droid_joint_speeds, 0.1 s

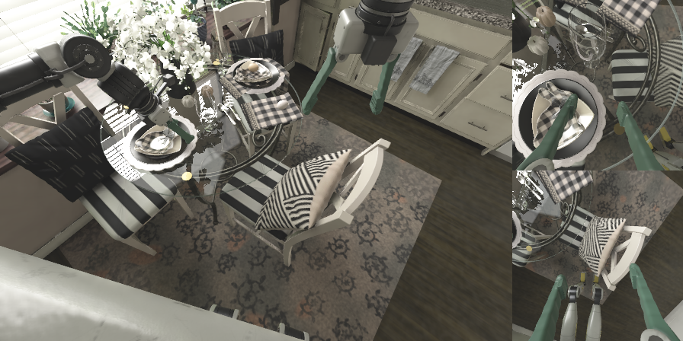R joints 155 6 -111 87 -75 32 154, 588 -64 369, 0 0 -100, 26 -97 0, 124. L joints 92 56 -64 93 -68 -19 84, 646 391 110, 32 -16 -93, -53 -85 -3, 80. Torso joints 340. Camera 215 17 674, 51 13 -85, 25 -97 0

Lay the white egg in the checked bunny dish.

[0.00, 0.00, 0.00, 0.00, 0.00, 0.00, 0.00, 0.00, -0.02, -0.30, 0.00, 0.25, 0.01, -0.33, 0.19, 0.40, 0.000]
